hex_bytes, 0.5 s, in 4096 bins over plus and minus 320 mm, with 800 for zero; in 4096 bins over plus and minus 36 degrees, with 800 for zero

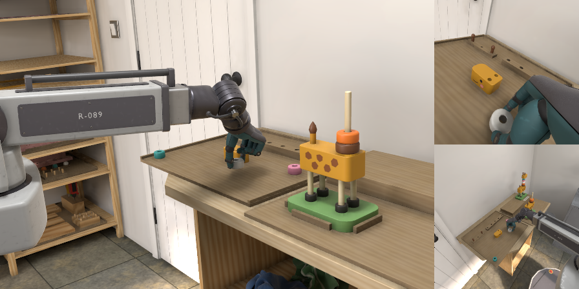R 28 401 1241, -23 95 21, 66 -1 75, 15, tips 15 20 122, 15 67 123, 6 33 78, -8 29 71, -16 30 62. Base. Camera 447, -2 27 96, 100 6 0

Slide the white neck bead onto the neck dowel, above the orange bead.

6CC77F58777C7F4986FFF8007FD7FC80180D7FF8017FE7DA8027FC7E07FB8077F1800800800
